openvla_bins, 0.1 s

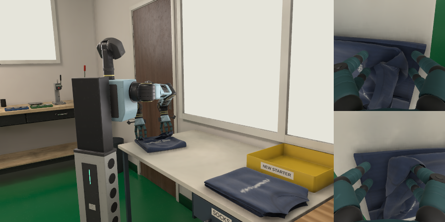R 0 166 1965, 14 99 -7, 39 -12 -91, 67, tips 19 -42 131, 19 41 131, -19 42 131, -19 -42 131. L -185 186 1882, 14 99 -7, -39 12 91, 77, tips 19 47 131, 19 -46 131, -19 -46 131, -19 46 131. Base. Camera 532, -3 -99 -16

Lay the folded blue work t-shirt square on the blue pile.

128 127 128 132 127 131 152 128 128 128 128 128 128 128 128 128 128 128 128 130 128 126 132 127 131 214 128 128 128 128 128 128 128 128 128 128 128 128 128 128 128
